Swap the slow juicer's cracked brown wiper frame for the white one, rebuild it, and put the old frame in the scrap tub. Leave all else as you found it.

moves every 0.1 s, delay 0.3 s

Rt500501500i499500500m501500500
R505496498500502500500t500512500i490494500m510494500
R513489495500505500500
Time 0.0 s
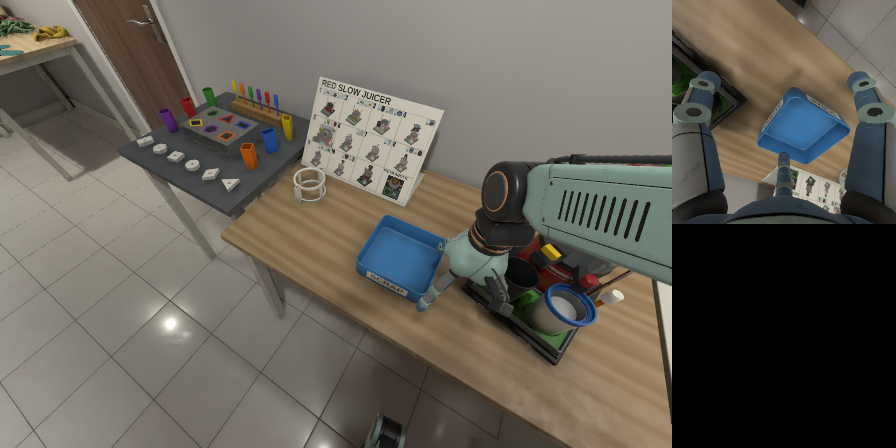C552 R554623306500600500412500548142t500418647i571541647m429541647e550515233 E528552

R523481491500508500500t500508500i495497500m505497500
R531475487500511500500t500512502i484491503m516491503
R536471485500513500500t500499500i498499500m502499500
R538469484500514500500t500498499i500500499m500500499
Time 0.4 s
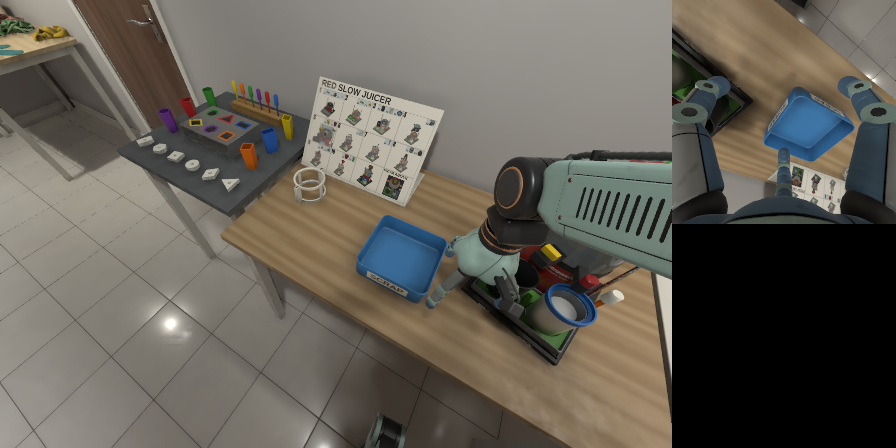C552 R558620305500600500415500553126t500429647i562535647m438535647e551514231 E528552

R538469484500514499500t500501500i496498500m504498500
R537469485499514499500t500524501i469482498m531482498
R538468485499514500500t500503500i499499500m501499500
R538470485500514500500t500493498i510506498m490506498
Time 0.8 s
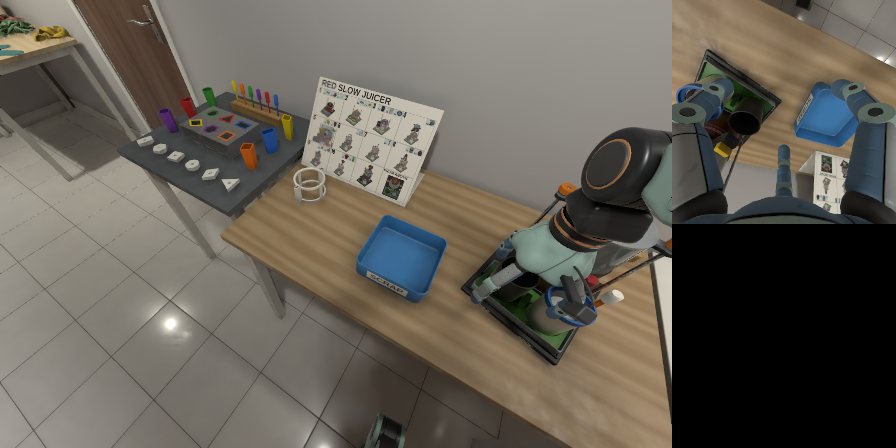C552 R574607298499600500427499568119t500430647i558533648m442533648e550512222 E528552

R538470484500514499500
R538469484499514499500
R537469485499514499500
R538470485500514499500
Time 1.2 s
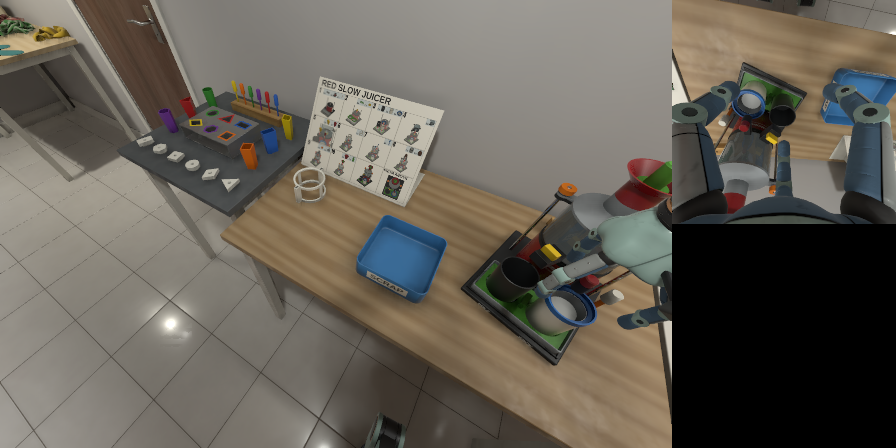C552 R590593292499600501443499582109t500435647i553531648m447531648e549511218 E528552

R537470485500514500500
R536471486499513500500
R530476488499511499500
R521483492500508499500
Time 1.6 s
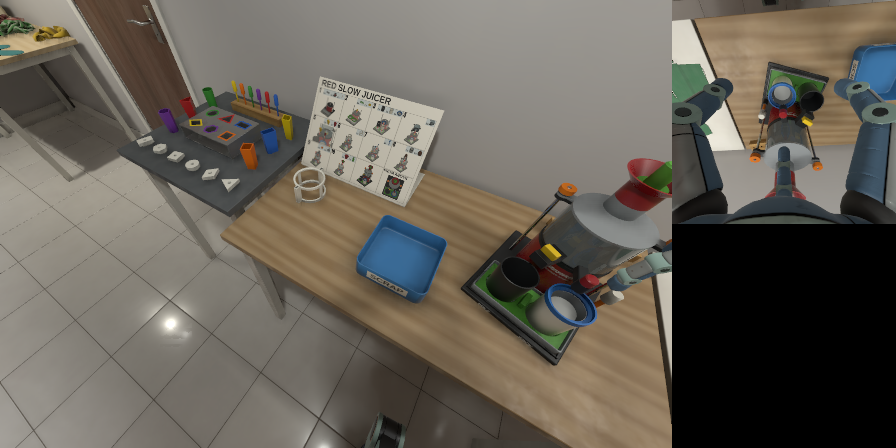C552 R607580285500600501462499593121t500431646i559534647m441534647e549511219 E528552

R512490495500505499500
R505496498
hold
hold
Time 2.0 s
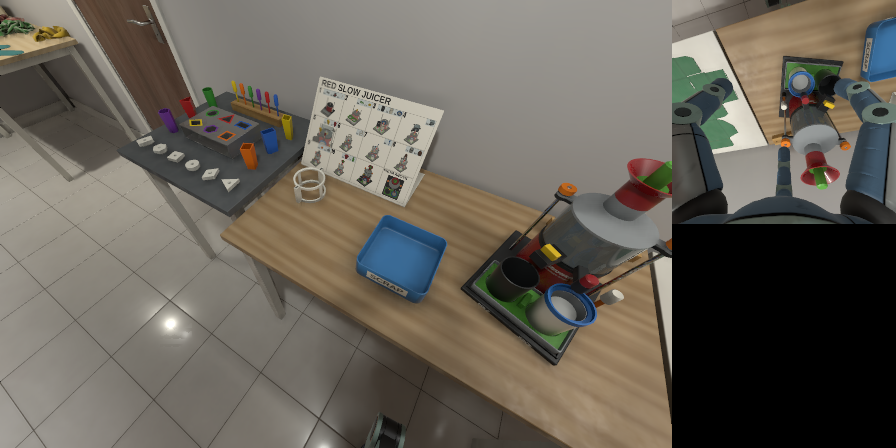C552 R618570280500600501476499597121t500431646i559534647m441534647e553512222 E528552

hold
E490500
E464499
E431499
E402498
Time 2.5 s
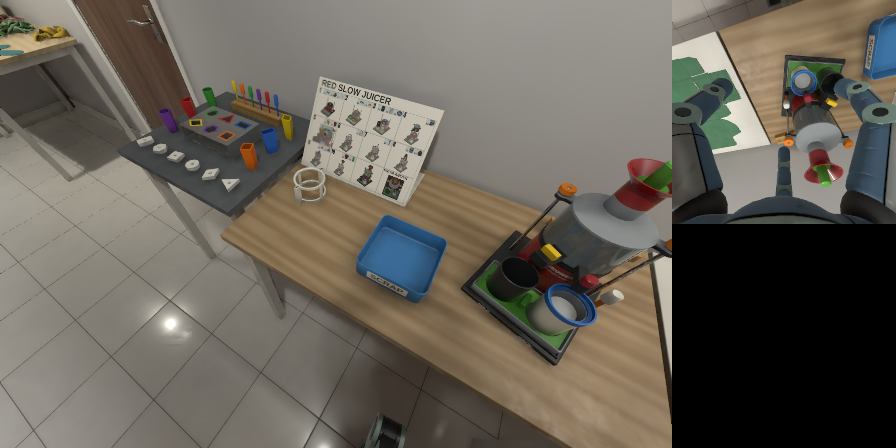C552 R619570280500600500477500597121t500431646i559534647m441534647e553512222 E528552

E390498
E396498
E422499
hold
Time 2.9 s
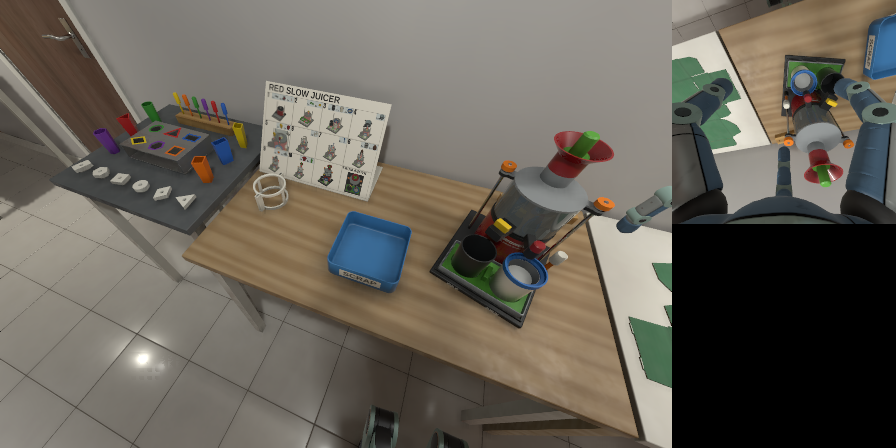C552 R604570307500600500455500589121t500431646i559534647m441534647e554512236 E515551

hold
hold
hold
hold
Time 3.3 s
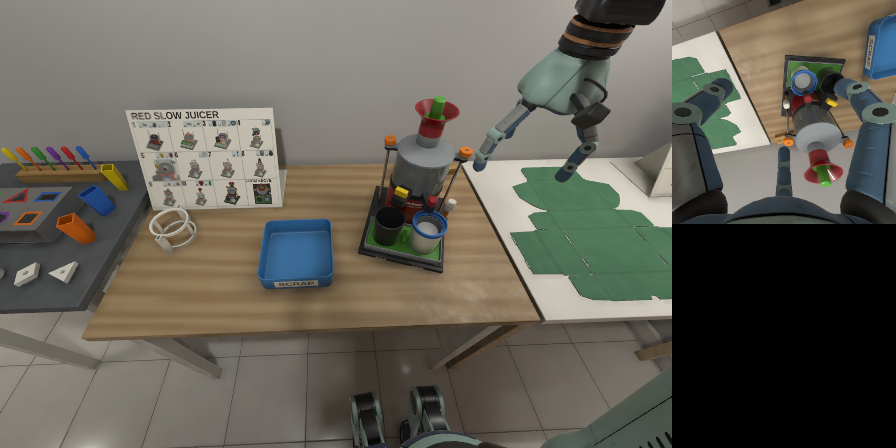C552 R569570341500600500425500567121t500431646i559534647m441534647e549512256 E493551

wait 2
R499495500
R497491500500499500500
R496490501
R497492501
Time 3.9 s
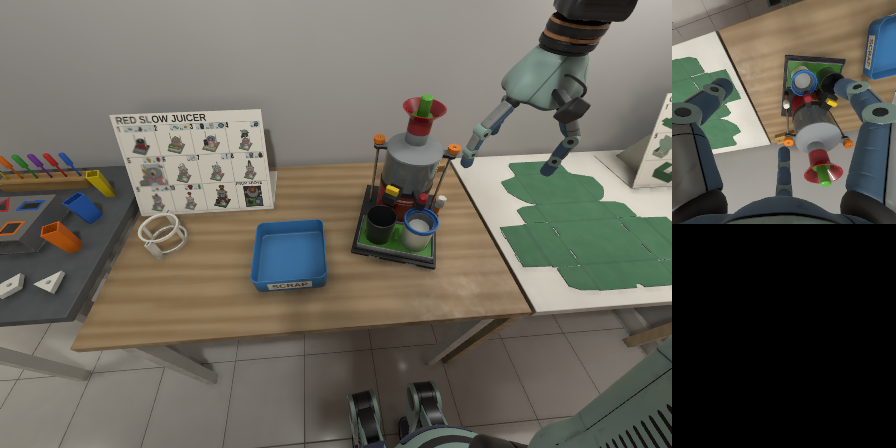C552 R567570343500600500424500565121t500431646i559534647m441534647e548512257 E492551

R499495500
hold
R500500500
hold
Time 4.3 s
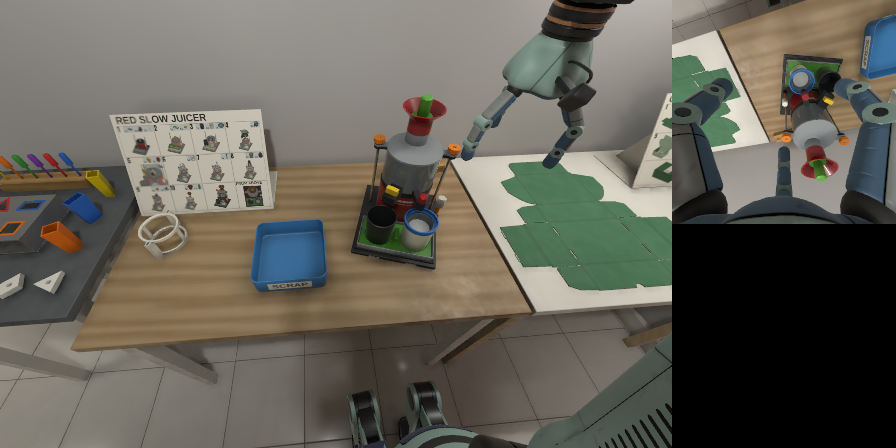C552 R565566343500600501423500564121t500431646i559534647m441534647e548513258 E492551

hold
hold
R500500500500499500500 B503502499
B512508497
B524516494
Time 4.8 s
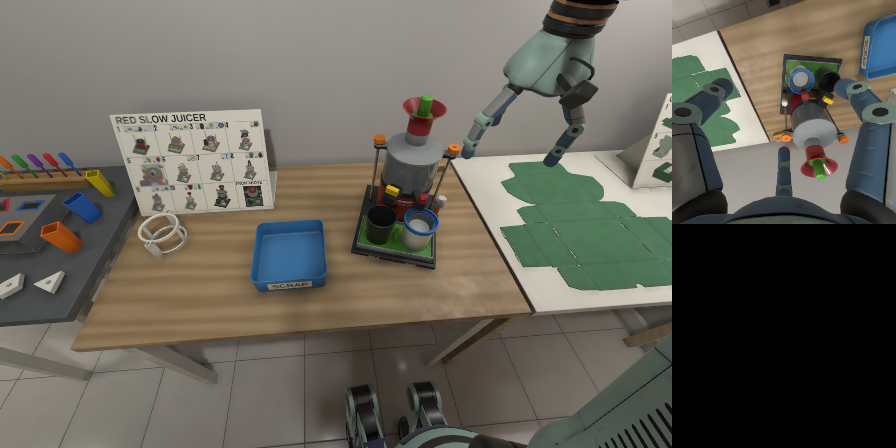C552 R565565343500600500423500564121t500431646i559534647m441534647e548513258 E492551

B535523492
B542527490
B546530489
B544529489
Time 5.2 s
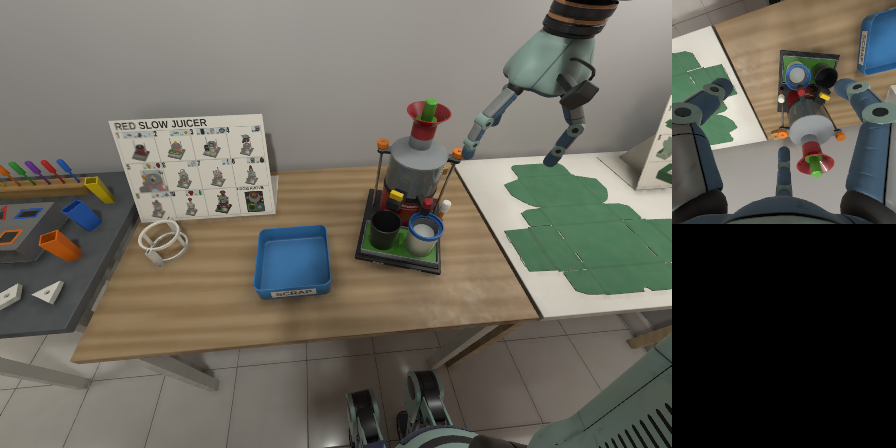C552 R565565343500600501423500564121t500431646i559534647m441534647e549513257 E492551

B540526490
B531520492
B520513495
B508505498
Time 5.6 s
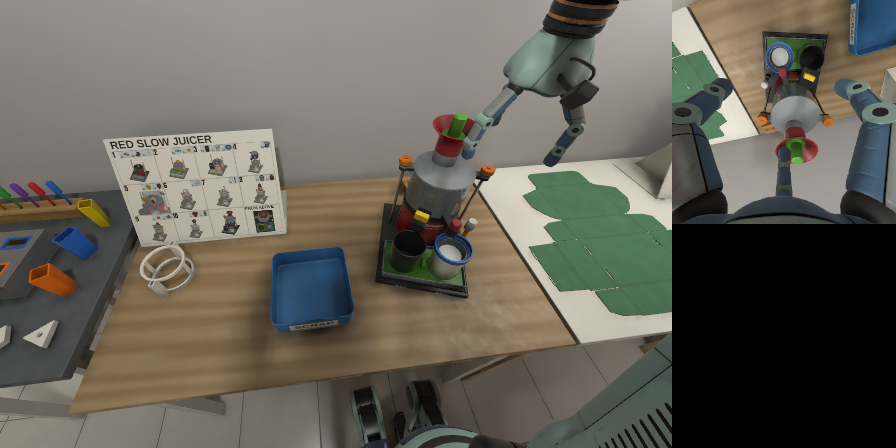C552 R565566343500600500423500564121t500431646i559534647m441534647e550512255 E492551

hold
hold
hold
hold
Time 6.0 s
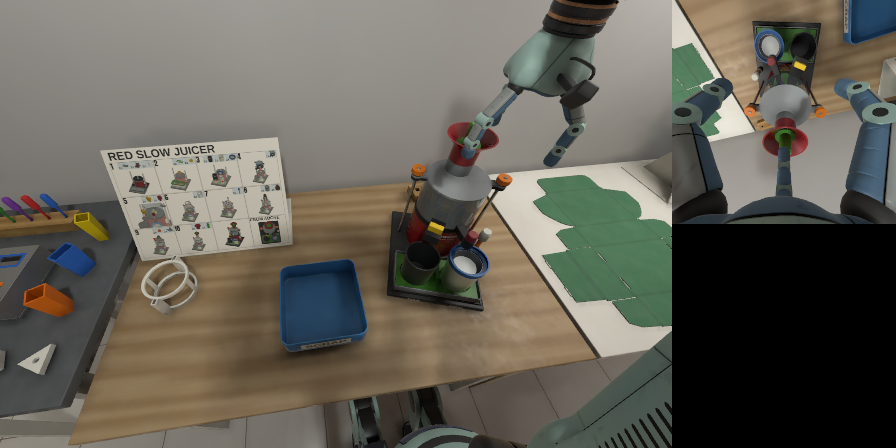C552 R565566343500600500423500564121t500431646i559534647m441534647e548513258 E492551

hold
hold
R501499506
R501498513
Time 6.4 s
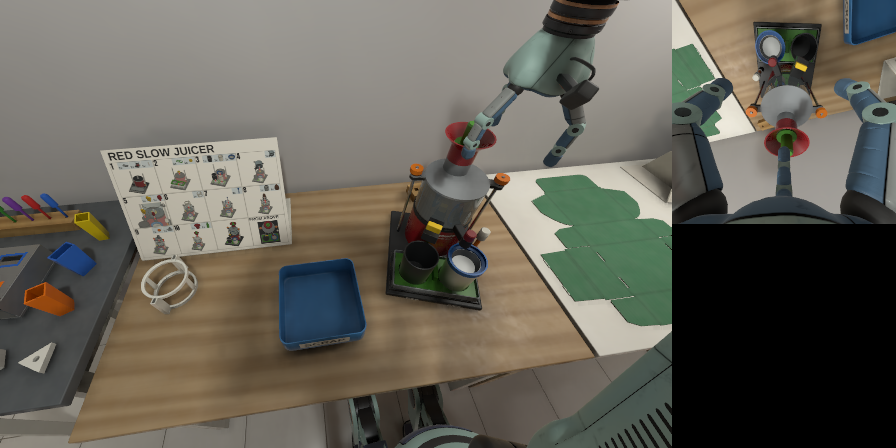C552 R565565343500600500423500564121t500431646i559534647m441534647e548513258 E492551

R503500525
R505502535
R505503543
R505504545
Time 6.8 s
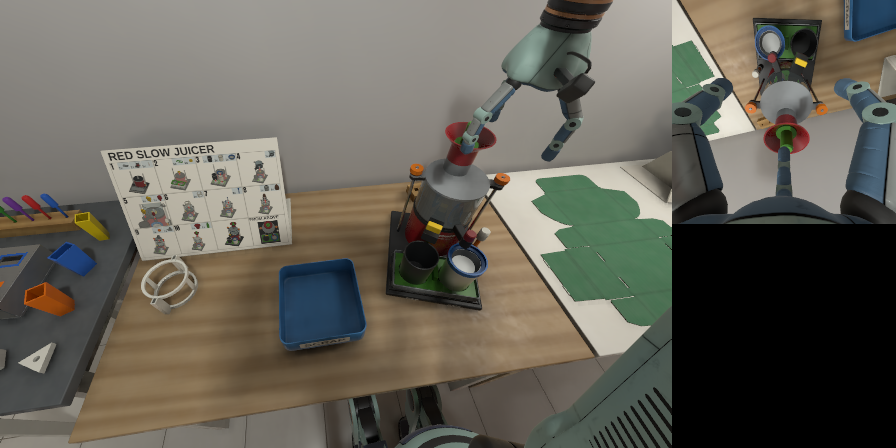C552 R566565347500600500423500564121t500431646i559534647m441534647e549513261 E492551

R505505540
R504505532
R503507523
R502509517
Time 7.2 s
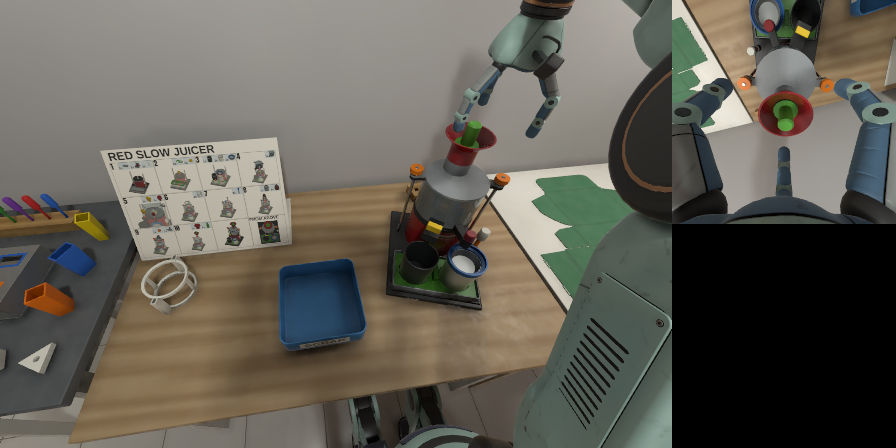C552 R568566365500600500423500564121t500431646i559534647m441534647e552521279 E492551

R501506508
hold
R500499500500500500500
hold
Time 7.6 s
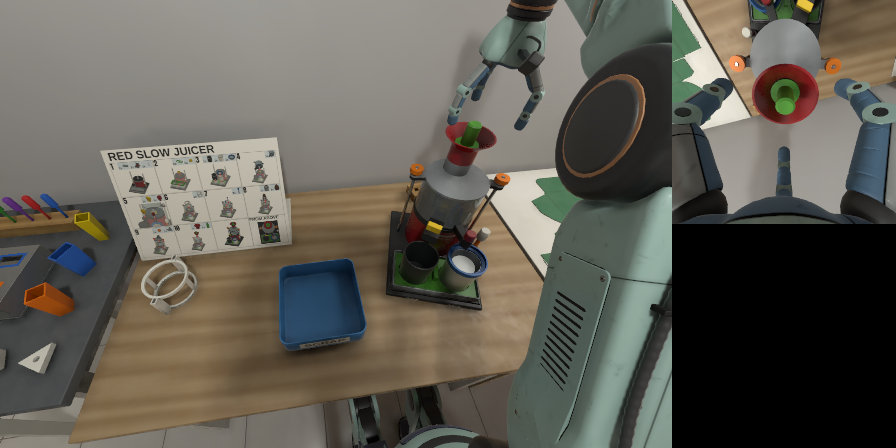C552 R569569374500600500423500564121t500431646i559534647m441534647e555529291 E492551

R500501500
hold
hold
R499511501
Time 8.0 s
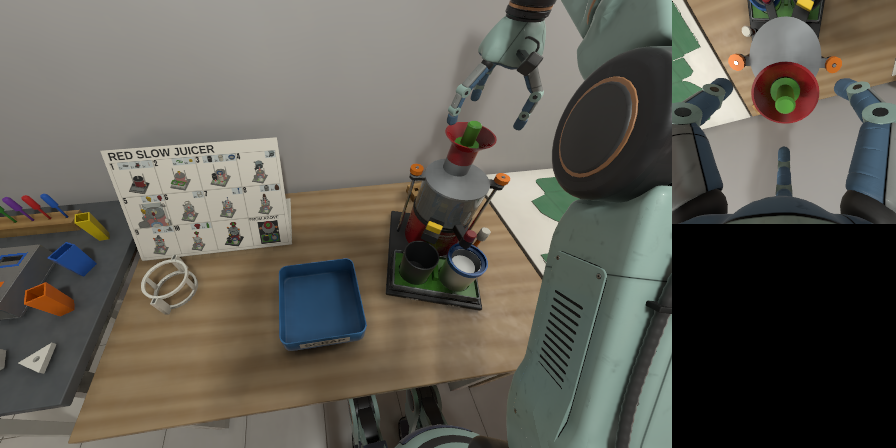C552 R569569374500600500423500564121t500431646i559534647m441534647e555530292 E492551

R498523502
R499530502
R500531501t500509500i495497500m505497500
R500528500t500516500i490494500m510494500
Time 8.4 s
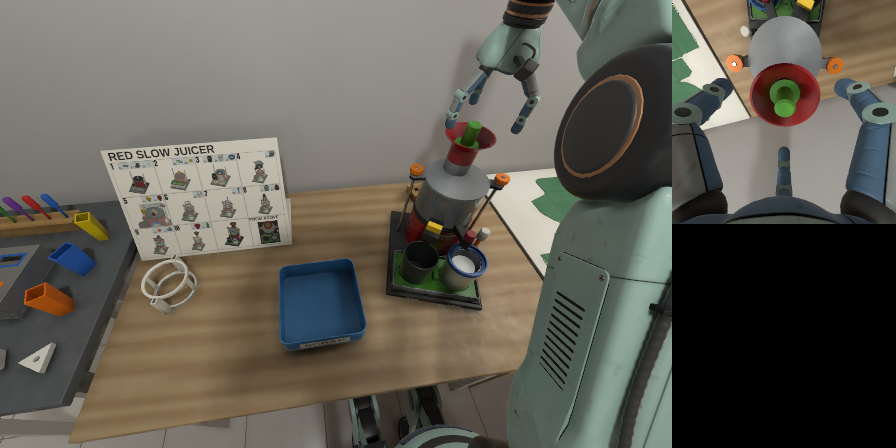C552 R569573375500600500423500564121t500431646i559534647m441534647e555529291 E492551

R500523500t500514500i490494500m510494500
R500513500t500507500i490494500m510494500
R500504500t500502500i490494500m510494500
R500500500t500502500i490494500m510494500
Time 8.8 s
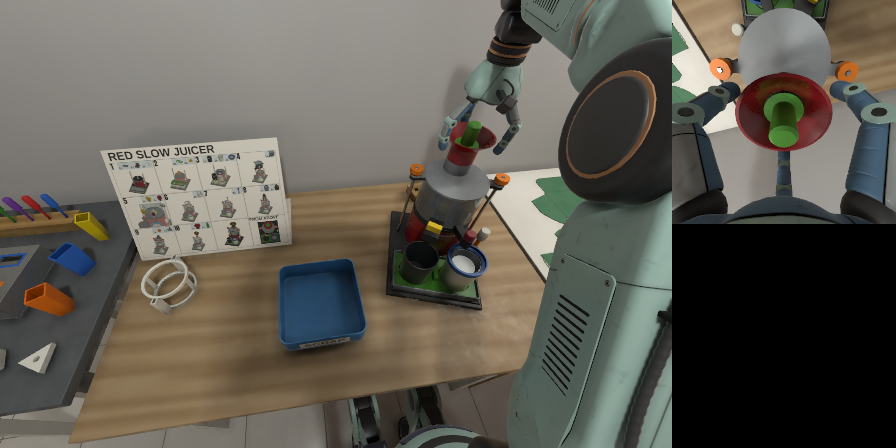C552 R569586375500600500423500564104t500442647i553531647m447531647e554528289 E492551

Rt500504500i491495500m509495500
Rt500497500i496498500m504498500
Rt500498500m502499500
Rt500503500i494497499m506496499
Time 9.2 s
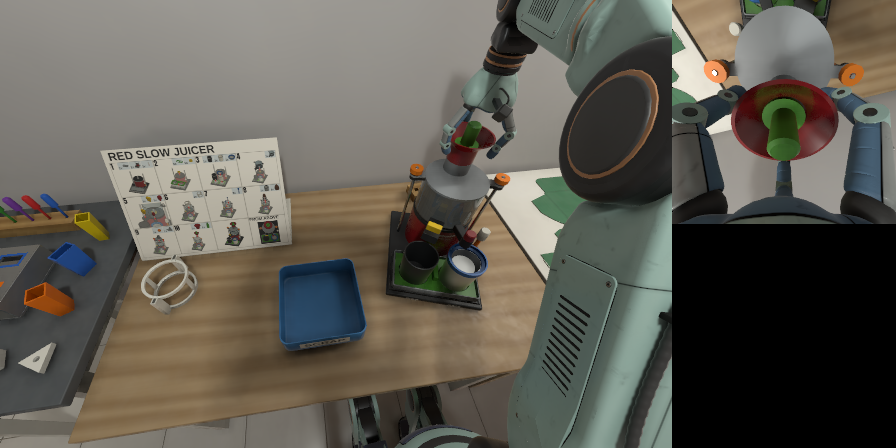C552 R569588375500600500423500564084t500446646i542524647m458524647e554527289 E492551

Rt500509500i490494499m510494499
Rt500510500i490494498m511493498
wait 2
Rt500506500m508495499
R500498500
R500488500
R500474500
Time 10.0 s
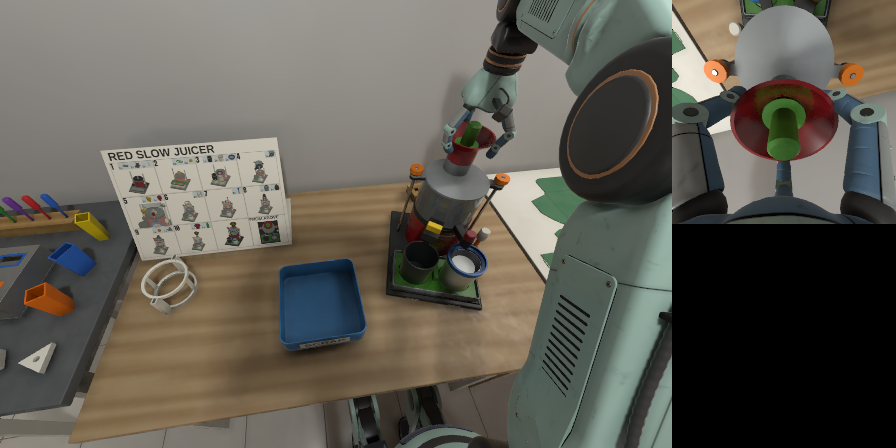C552 R569588375500600500423500564078t500447647i538521646m461522646e554527289 E492551

R500461499
R500453499
R499456500t500507500i493495500m508494500
R497468502500501500500
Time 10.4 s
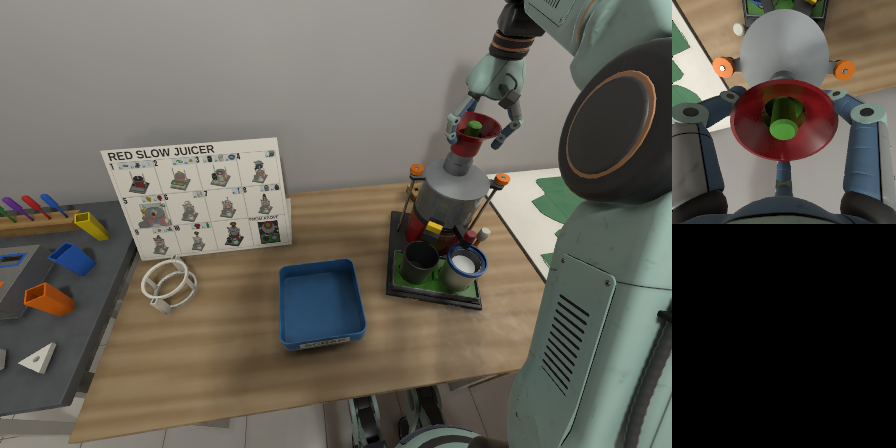C552 R569580375500600500423500564078t500447647i538521645m461522646e554528289 E492551

R491480505500506500500
R483491508499511501500
R475500512499517501500
R471508515500520500500i492494499m508493499
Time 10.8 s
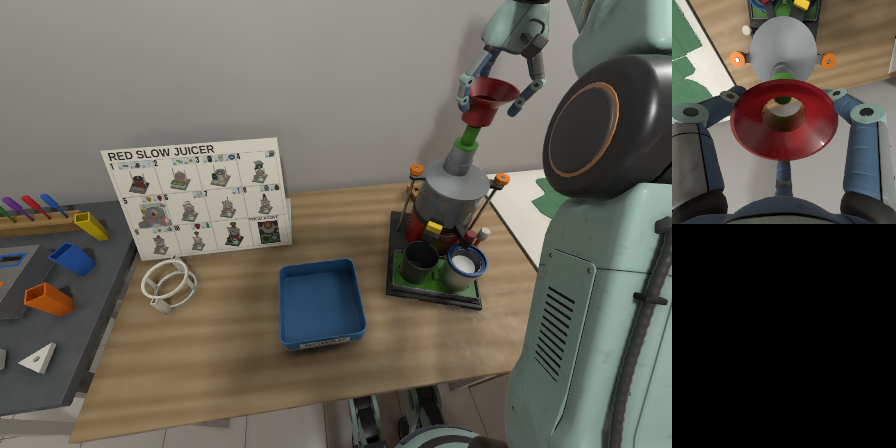C552 R568563375500600501424500565078t500447647i538521646m461522646e555531294 E492551

R471518515500519500500
R474526513500516500500
R475535513500516500500
R474542514501517501500
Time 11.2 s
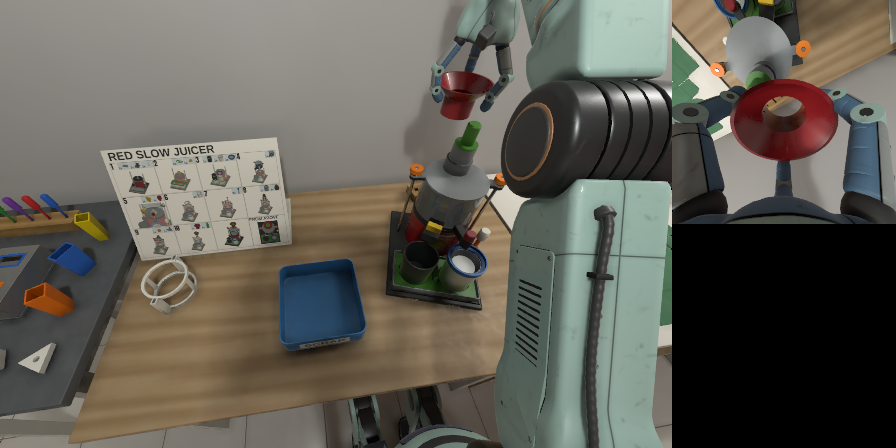C552 R557564381500600500443500582078t500447647i538521646m461522646e553539302 E492551

R473546514500518501500
R473547514500518500500
R476548513501516500500
R478549511501515500500
